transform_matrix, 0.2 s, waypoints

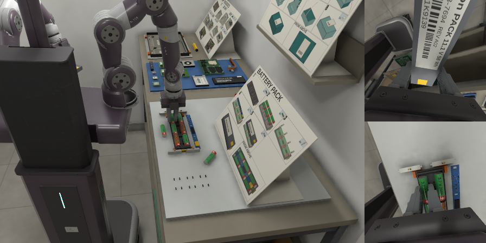R 129 -376 37, 8 1 -100, 13 -99 0, 17. L 472 132 87, -15 -31 -94, 90 -43 0, 59. Base. Camera -861 -362 781, 79 -4 -61, -3 -100 4
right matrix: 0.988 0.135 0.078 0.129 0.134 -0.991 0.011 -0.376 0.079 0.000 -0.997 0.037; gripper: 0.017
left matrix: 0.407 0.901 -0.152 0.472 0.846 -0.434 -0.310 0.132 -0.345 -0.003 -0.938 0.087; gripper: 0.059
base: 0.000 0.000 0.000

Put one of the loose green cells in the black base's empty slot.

right matrix: 0.991 0.135 0.014 0.129 0.135 -0.991 0.005 -0.376 0.015 -0.003 -1.000 0.036; gripper: 0.012
left matrix: 0.407 0.901 -0.151 0.472 0.846 -0.434 -0.309 0.132 -0.344 -0.002 -0.939 0.087; gripper: 0.049
